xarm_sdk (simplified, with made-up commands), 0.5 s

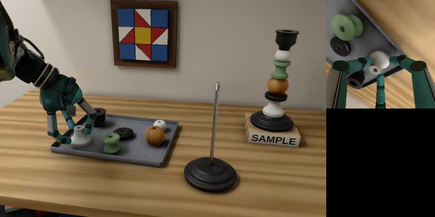R 531 215 894, 27 -5 -96, -33 93 -14, 44, tips 0 -30 152, 26 15 152, -26 15 152. Base. Camera -19 -210 1249, 87 30 -40, 33 -95 1
arm.set_servo_cartesian([530.6, 215.0, 894.5, -171.8, 13.7, -158.4])
arm.set_gripper_position(251)
arm.move_thumb(0.0, -30.1, 152.1)
arm.move_index(26.1, 15.1, 152.4)
arm.move_middle(-26.1, 15.1, 152.4)
base.move(0.0, 0.0, 0.0)

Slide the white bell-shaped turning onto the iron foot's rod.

arm.set_servo_cartesian([531.4, 214.8, 891.8, -172.0, 14.0, -158.5])
arm.set_gripper_position(185)
arm.move_thumb(0.0, -22.6, 152.1)
arm.move_index(19.1, 11.1, 152.4)
arm.move_middle(-19.1, 11.1, 152.3)
